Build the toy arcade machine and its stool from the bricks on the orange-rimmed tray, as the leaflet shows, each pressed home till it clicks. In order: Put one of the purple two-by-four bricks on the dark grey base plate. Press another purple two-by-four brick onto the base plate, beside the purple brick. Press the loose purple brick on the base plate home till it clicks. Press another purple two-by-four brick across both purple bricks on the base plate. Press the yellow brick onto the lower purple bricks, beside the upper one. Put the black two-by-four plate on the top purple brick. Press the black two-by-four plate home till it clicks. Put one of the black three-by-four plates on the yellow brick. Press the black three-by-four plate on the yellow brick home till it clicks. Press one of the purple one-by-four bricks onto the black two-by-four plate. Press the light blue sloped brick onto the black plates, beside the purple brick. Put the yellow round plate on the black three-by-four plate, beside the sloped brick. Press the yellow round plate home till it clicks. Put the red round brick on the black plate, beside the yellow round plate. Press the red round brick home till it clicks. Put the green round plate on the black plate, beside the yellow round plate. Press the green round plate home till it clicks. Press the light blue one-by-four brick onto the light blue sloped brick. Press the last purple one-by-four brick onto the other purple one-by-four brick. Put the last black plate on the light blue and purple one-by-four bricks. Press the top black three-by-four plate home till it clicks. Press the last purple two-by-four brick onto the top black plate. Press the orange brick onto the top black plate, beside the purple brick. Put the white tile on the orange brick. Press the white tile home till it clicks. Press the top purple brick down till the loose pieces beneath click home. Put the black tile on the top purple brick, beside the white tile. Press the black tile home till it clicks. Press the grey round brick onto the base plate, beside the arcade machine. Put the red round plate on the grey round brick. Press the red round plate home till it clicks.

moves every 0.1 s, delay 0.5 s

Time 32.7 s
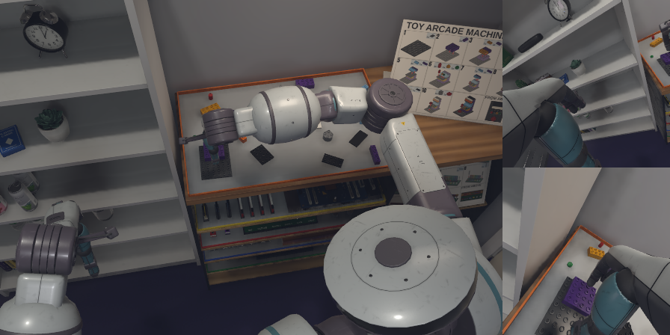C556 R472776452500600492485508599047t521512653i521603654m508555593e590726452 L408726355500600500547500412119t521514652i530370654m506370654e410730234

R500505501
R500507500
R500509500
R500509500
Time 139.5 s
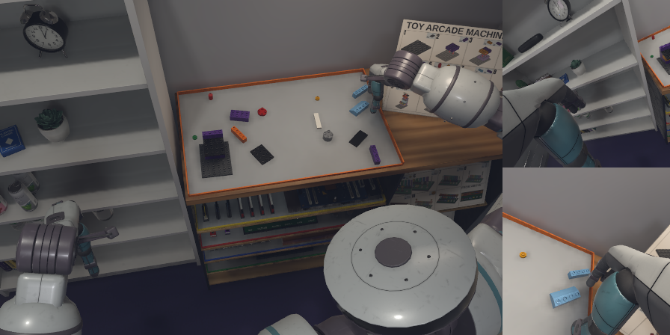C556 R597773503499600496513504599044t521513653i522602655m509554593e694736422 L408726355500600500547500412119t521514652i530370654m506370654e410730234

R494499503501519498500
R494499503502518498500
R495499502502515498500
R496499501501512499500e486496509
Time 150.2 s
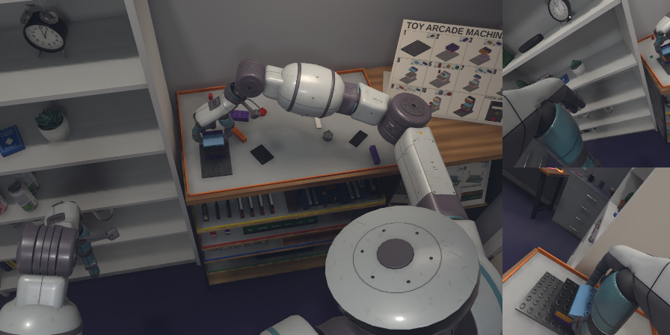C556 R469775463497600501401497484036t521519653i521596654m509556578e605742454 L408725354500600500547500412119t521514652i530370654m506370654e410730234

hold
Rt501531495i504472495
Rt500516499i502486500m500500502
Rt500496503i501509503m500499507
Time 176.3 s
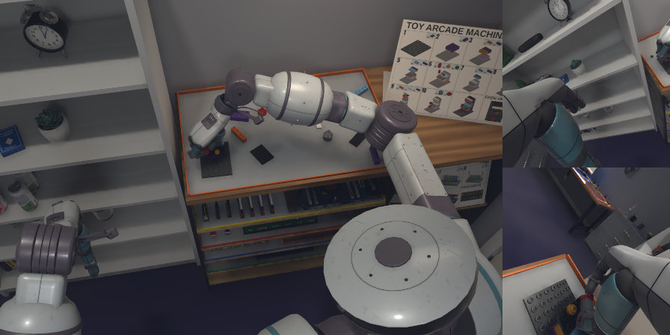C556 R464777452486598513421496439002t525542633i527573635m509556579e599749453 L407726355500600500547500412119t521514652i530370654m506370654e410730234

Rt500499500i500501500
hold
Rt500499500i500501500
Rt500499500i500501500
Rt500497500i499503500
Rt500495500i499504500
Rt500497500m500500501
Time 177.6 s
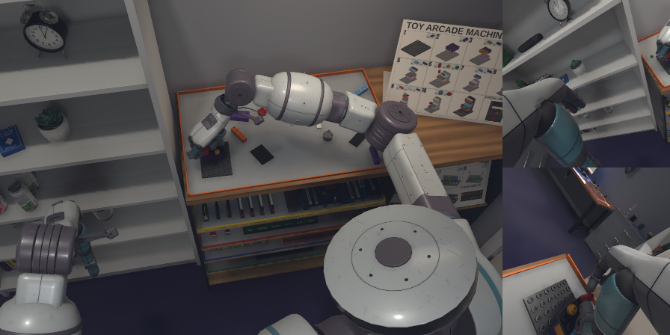C556 R464777452486598513421496439010t525536633i526578636m509556579e599749453 L407726355500600500547500412119t521514652i530370654m506370654e410730234

R507492504504502494500m500500502
R507496505504502493500
R506500504504501494500
R505500503504501495500
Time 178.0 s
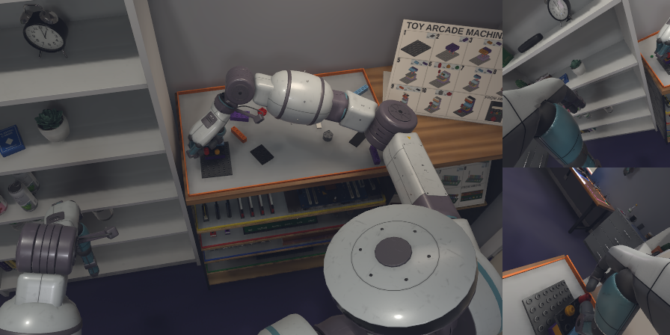C556 R464774452486598513421497439009t525537633i526579636m509554590e598746453 L407726355500600500547500412119t521514652i530370654m506370654e410730234

R504502502
R502502501501500498500
R501505501
R500506500
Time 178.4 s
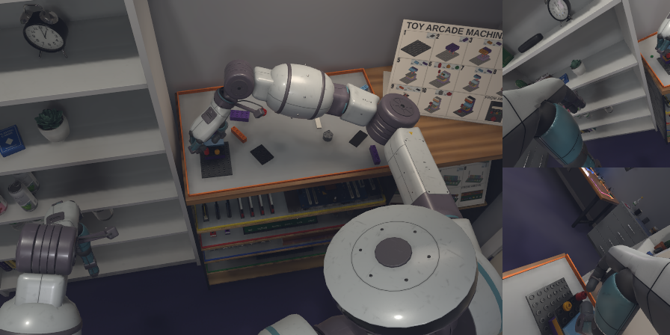C556 R467771454494598518420507441009t525537633i526579636m509554593e597741453 L407726355500600500547500412119t521514652i530370654m506370654e410730234

R500507500
R500507500
R500509501i499502501
R500509501
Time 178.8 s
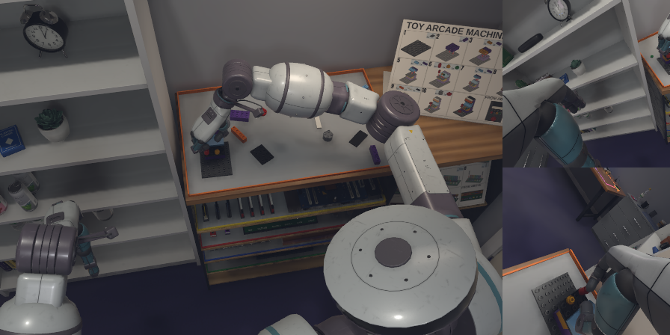C556 R469772455498598521420511441009t525537633i526579636m509554593e597740453 L408726355500600500547500412119t521514652i530370654m506370654e410730234

R500509501
R500507501i499503502
R500503501i499504503
R500499501
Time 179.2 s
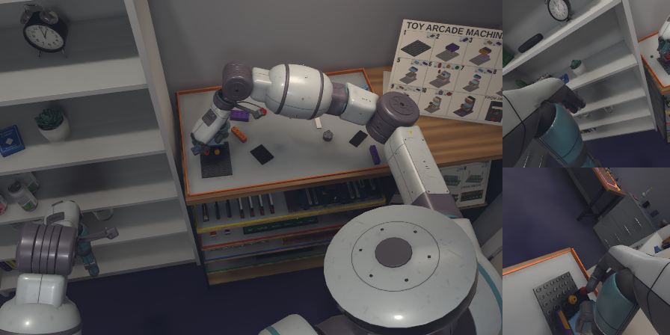C556 R469773455498598521420511441009t525537633i527578634m509554593e597741453 L408726355500600500547500412119t521514652i530370654m506370654e410730234

R500498501i499504503
Ri499504503
hold
hold
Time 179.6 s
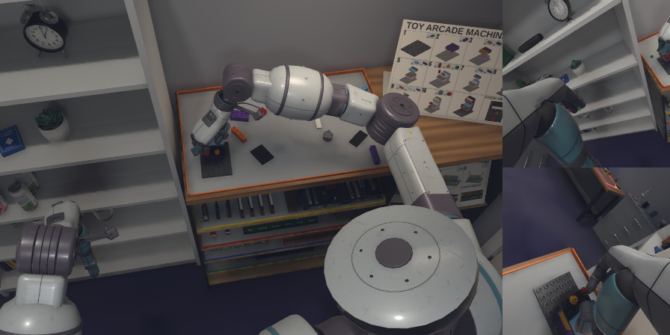C556 R469774454498598521420511441008t525537633i527577633m509554593e597741453 L408726355500600500547500412119t521514652i530370654m506370654e410730234

hold
R499492500e500492500
R498484502500499500500i500501500
R493483508499494501500i500499499
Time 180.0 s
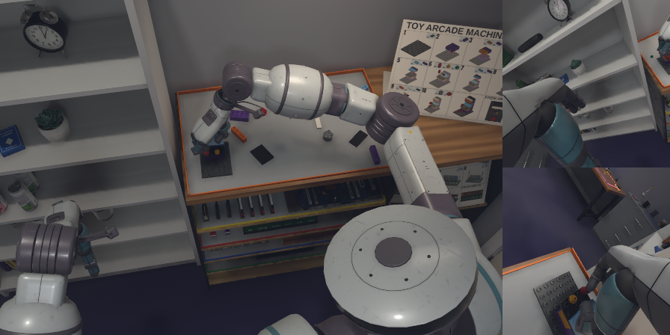C556 R469773455498598521420511441010t525537633i526580636m509554593e597741453 L408726355500600500547500412119t521514652i530370654m506370654e410730234

R488491514498489503500t500502500i501496498
R483500521497484503500t500501500
R480506525496482503500t500503499i501496498m500500497
R479509526496480503500t499501500i500498500m499500500
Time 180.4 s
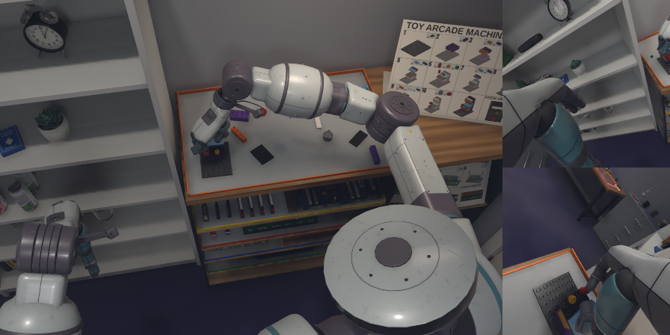C556 R468770455498598521420511441010t525537633i525582637m509554593e597739453 L407726355500600500547500412119t521514652i530370654m506370654e410730234

R479510525496481503500t500499500i500499500e457503487
R479509524496482503500t500501499i500498499m500500499e453497484
R480509522496483502500t500501500i500500501m500500501e449494479
R483508519497485502500i500498500m501500500e450491478
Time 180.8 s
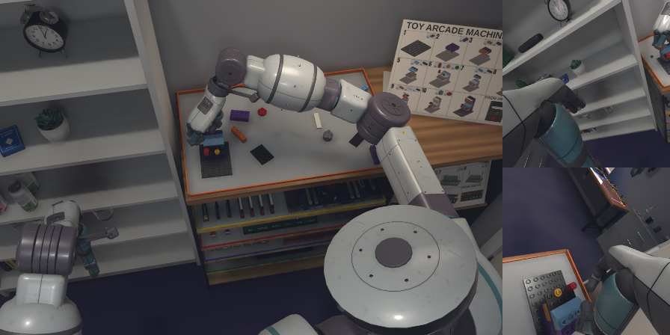C556 R462768462490598516433505426007t525538633i526578635m509554592e587741452 L408726355500600500547500412119t521514652i530370654m506370654e410730234

R486506515498488501500i500501501m500500502
R491504511499492500500
R494503507500494500500
hold
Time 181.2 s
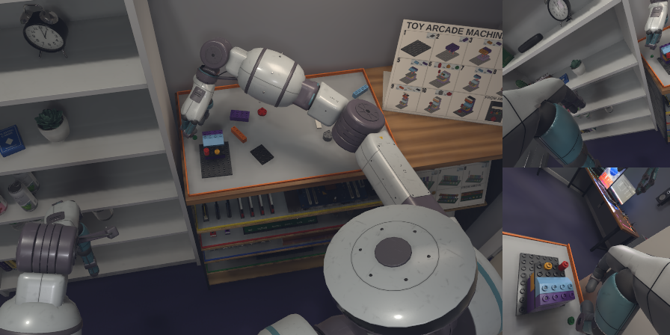C556 R454772472483598505455497411005t524539632i527576635m508554591e568742446 L408726355500600500547500412119t521514652i530370654m506370654e410730234

hold
R500500501
hold
hold
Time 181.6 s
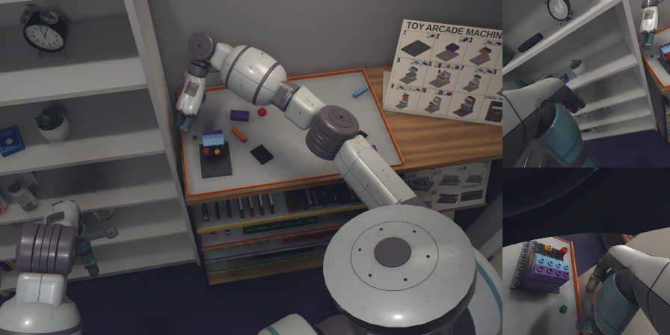C556 R450774476480598499467493406005t524540633i527577636m508554593e551737438 L407726355500600500547500412119t521514652i530370654m506370654e410730234

R501508499
R503516499
R504524500
R504526500
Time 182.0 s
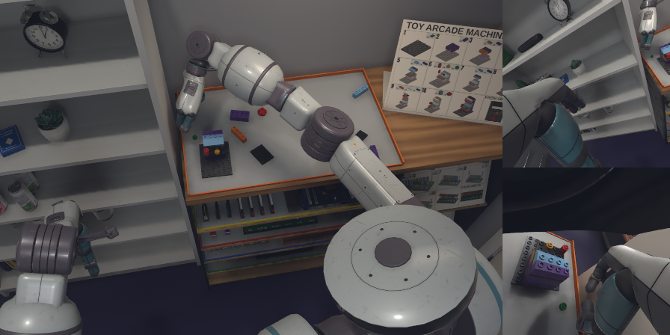C556 R449774477480598500468493405005t524540633i527577636m508554593e550737437 L408726355500600500547500412119t521514652i530370654m506370654e410730234

R503526499
R502523500
R500518500
R500515499
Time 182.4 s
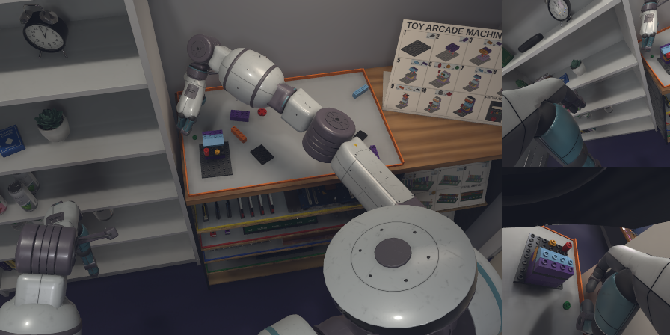C556 R450780477481598500468494405005t524540633i527577636m508554593e552741438 L407726355500600500547500412119t521514652i530370654m506370654e410730234

R499511499
R500508500
R500504500
hold
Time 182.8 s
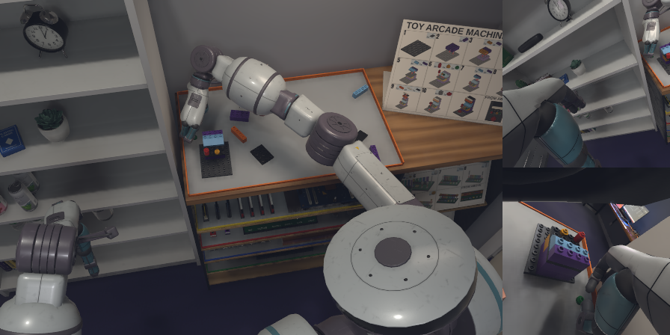C556 R451789477481598500468494406005t524540633i527577636m508554593e554747439 L407726355500600500547500412119t521514652i530370654m506370654e410730234

hold
Rt500501500i500499500
Rt500505500i500495500
hold
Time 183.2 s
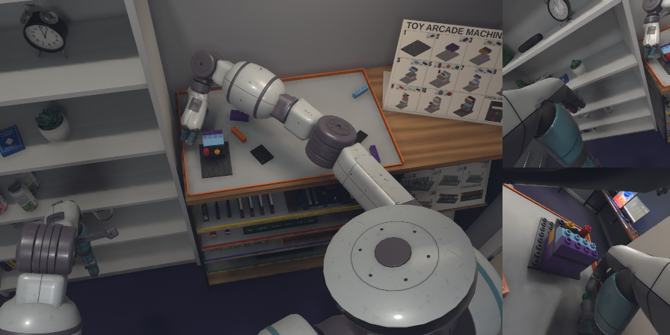C556 R451792476481598500468494406005t524540633i527577635m508554593e554748439 L407726355500600500547500412119t521514652i530370654m506370654e410730234

hold
Rt500499500i500499500
Rt500501499i500498499m500500498
R500501501m500499496
Rt501503499i501496499
R500501501m500500496
Rm500500496
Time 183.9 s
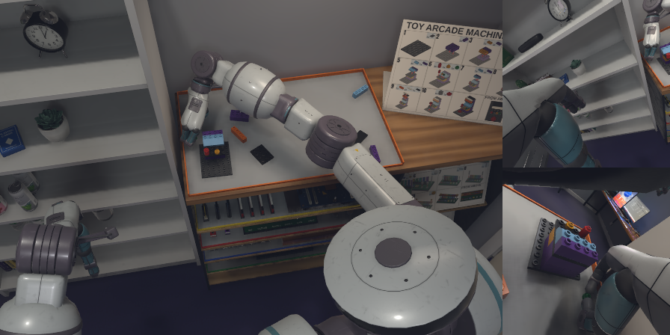C556 R451792476481598500468494406001t524543633i527574635m508554593e555749439 L407726355500600500547500412119t521514652i530370654m506370654e410730234

Rm500500496
Rm500500496
Rm500500496
hold
R500499500m500501497
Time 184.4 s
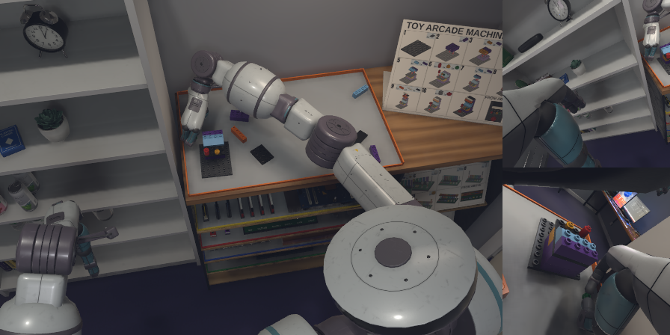C556 R451792476481598500468494406000t524543633i527573635m508554588e554748439 L408726355500600500547500412119t521514652i530370654m506370654e410730234

R500496500
R500493501
R500492501
R500491500t500504499m500501500
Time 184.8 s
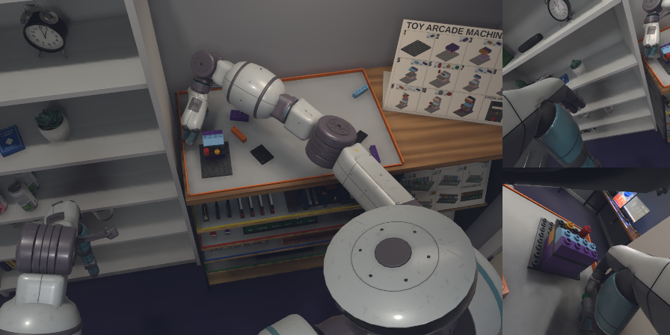C556 R451792476481598500468494406000t525543633i527573635m509554583e554748439 L407726355500600500547500412119t521514652i530370654m506370654e410730234

R500490499
R501486499
R502481499
R506473495500502500500
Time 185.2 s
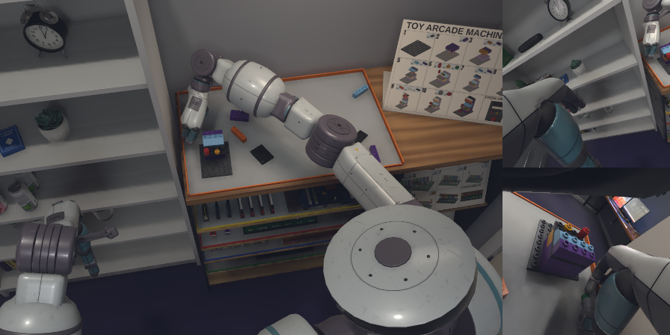C556 R451790477481598500468494406000t525543633i527572635m509555581e554747439 L407726355500600500547500412119t521514652i530370654m506370654e410730234

R512466489500505500500
R521468483500508500500e547501524
R529477477499510500500e559508525
R534487473499512500500e565514523
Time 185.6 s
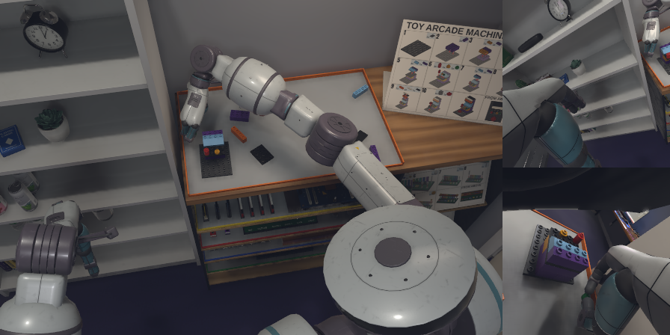C556 R451784476481598500468494406000t524544633i527573636m508556581e555745440 L407726355500600500547500412119t521514652i530370654m506370654e410730234

R535496471498512500500e563517518
R534501471498512501500
R529506474498510501500
R523506480498508501500
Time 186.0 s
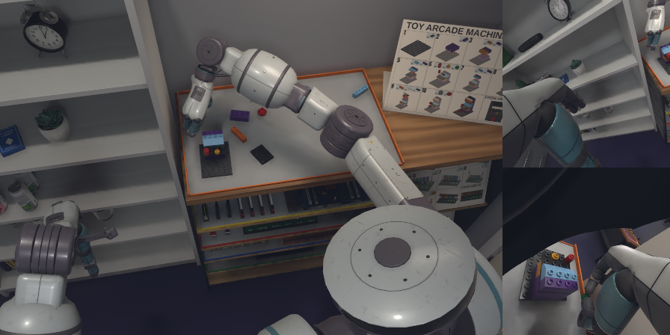C556 R458772470481598503459495409000t524544633i527573636m508556581e572745447 L407726355500600500547500412119t521514652i530370654m506370654e410730234

R516505486498505500500
R511503491499503500500
R505502495499502500500
hold
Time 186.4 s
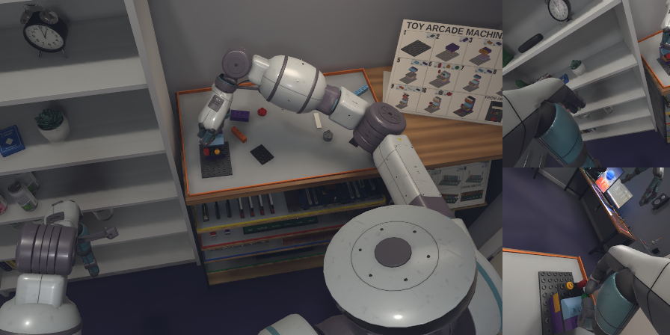C556 R471772458482598506444495417000t524544633i527573636m508556581e595751452 L408726355500600500547500412119t521514652i530370654m506370654e410730234

hold
R499505501
R498508500
R498509500
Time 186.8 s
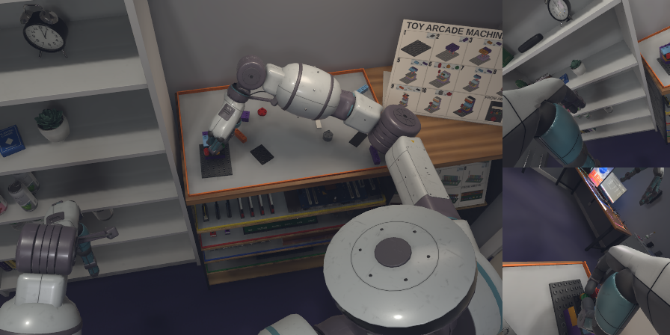C556 R476773454481598506440494420000t524544633i527573636m508556581e603754453 L407726355500600500547500412119t521514652i530370654m506370654e410730234

R499507500500499500500e500500500
R499506500
R499504500
R500503500
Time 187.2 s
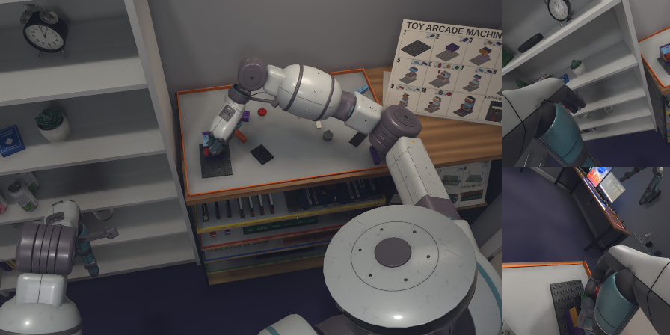C556 R476775454482598506440493421000t524544633i527573636m508556581e603755453 L407726355500600500547500412119t521514652i530370654m506370654e410730234

R500503500
R500504500
R499504500
hold
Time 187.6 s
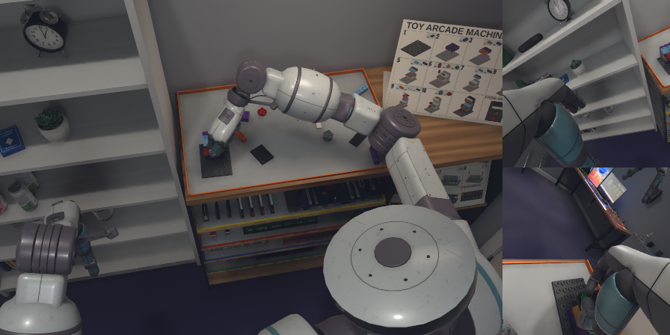C556 R475777454482598505440493420000t524544633i527573636m508556581e602755453 L407726355500600500547500412119t521514652i530370654m506370654e410730234

R499504500
hold
hold
R499504501
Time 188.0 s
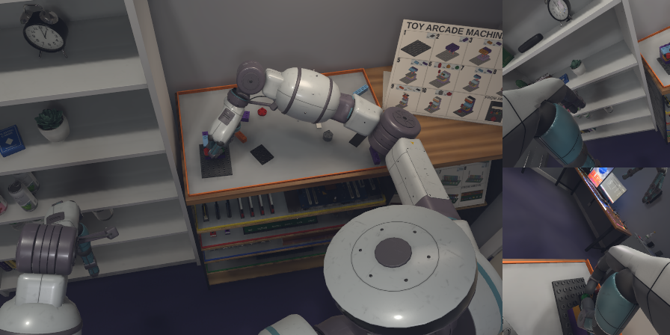C556 R475778454481598506440493420000t524543634i527573635m508556581e602756453 L408726355500600500547500412119t521514652i530370654m506370654e410730234

hold
hold
R499501500
R499499500
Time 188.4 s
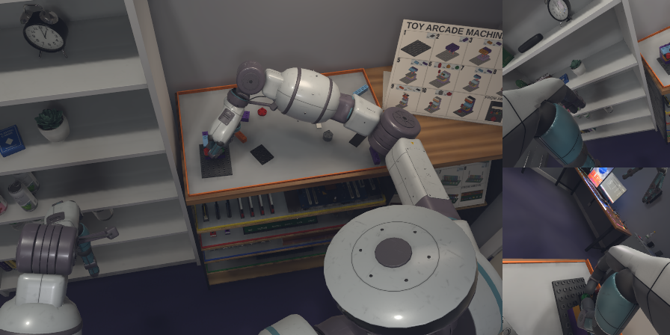C556 R475778454481598506440493420000t524543633i527572635m508556581e602756453 L408726355500600500547500412119t521514652i530370654m506370654e410730234

R499499500500501500500
R500500499
hold
hold
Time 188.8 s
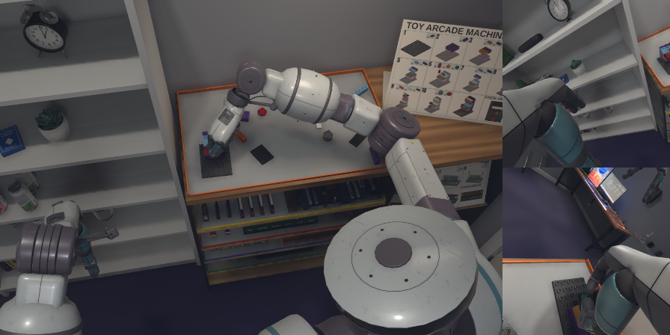C556 R475778454481598505440493420000t524543634i527572635m508556581e602756453 L408726355500600500547500412119t521514652i530370654m506370654e410730234

R500501500
R500502500
R500503500t502504498
R500504500
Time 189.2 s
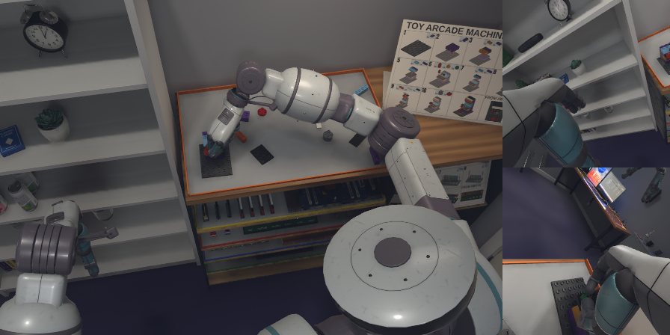C556 R475777454481598506440493421000t524543634i527573635m508556581e602756453 L407726355500600500547500412119t521514652i530370654m506370654e410730234

hold
hold
hold
R500503500t501503499
